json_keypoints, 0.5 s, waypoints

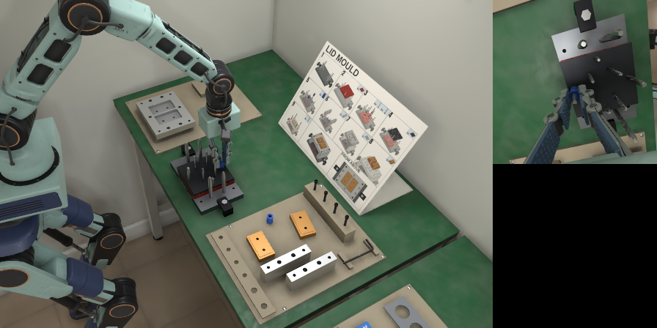R 516 -47 63, 0 0 -100, -98 -18 0, 16. Base. Camera 267 -964 1059, 23 64 -73, 95 -32 1
{"arm": {"points": [515.7, -47.0, 183.0, 533.7, -43.4, 63.0, 497.9, -49.9, 62.9]}, "base": [0.0, 0.0, 0.000]}

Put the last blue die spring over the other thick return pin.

{"arm": {"points": [515.8, -47.8, 183.0, 541.2, -42.0, 63.0, 490.5, -51.3, 62.9]}}
